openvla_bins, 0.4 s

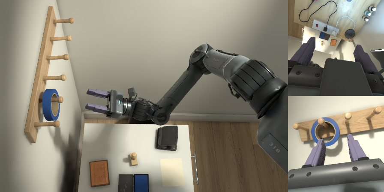R -199 12 1212, -90 -21 -38, -2 -86 52, 52. L 44 400 694, -15 46 88, -96 14 -24, 94. Base. Camera 1562, 6 -51 -86

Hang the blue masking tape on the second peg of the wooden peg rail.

done
